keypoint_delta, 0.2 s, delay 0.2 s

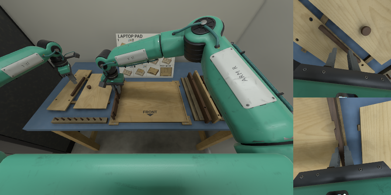R -177 449 400, 0 100 0, -100 0 0, 12. L -476 440 488, 0 100 -1, 51 -1 -86, 29. Base. Head 0 52. Camera 505, 0 79 62, 100 0 0

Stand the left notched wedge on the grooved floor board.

R499513499488501501510501501 B500500500
